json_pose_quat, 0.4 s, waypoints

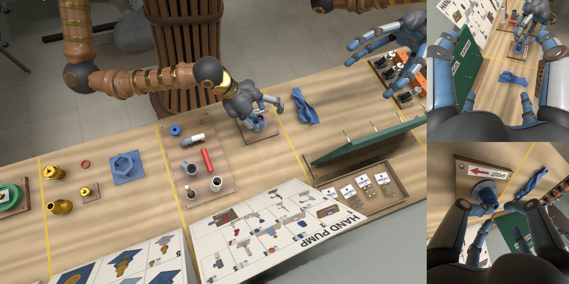R 529 241 104, 15 66 -74, 16 72 67, 73, tips 0 -26 175, 32 0 179, 0 67 179, -32 0 179. L 501 540 280, 44 -68 -59, -43 -73 53, 195, tips 0 110 179, 110 0 179, 0 -110 179, -110 0 179. Camera 855 15 816, -32 6 -95, 11 99 3
{"right": {"position": [0.529, 0.241, 0.104], "rotation": [0.042, 0.102, 0.927, 0.359], "gripper": 0.073, "thumb": [0.000, -0.026, 0.175], "index": [0.032, 0.000, 0.179], "middle": [0.000, 0.067, 0.179], "ring": [-0.032, 0.000, 0.179]}, "left": {"position": [0.501, 0.540, 0.280], "rotation": [0.342, 0.882, -0.128, 0.300], "gripper": 0.195, "thumb": [0.000, 0.110, 0.179], "index": [0.110, 0.000, 0.179], "middle": [0.000, -0.110, 0.179], "ring": [-0.110, 0.000, 0.179]}}

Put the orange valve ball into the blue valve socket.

{"right": {"position": [0.529, 0.240, 0.095], "rotation": [0.041, 0.103, 0.929, 0.353], "gripper": 0.103, "thumb": [0.000, -0.065, 0.186], "middle": [0.000, 0.058, 0.179], "ring": [-0.032, 0.000, 0.178]}, "left": {"position": [0.502, 0.540, 0.279]}}
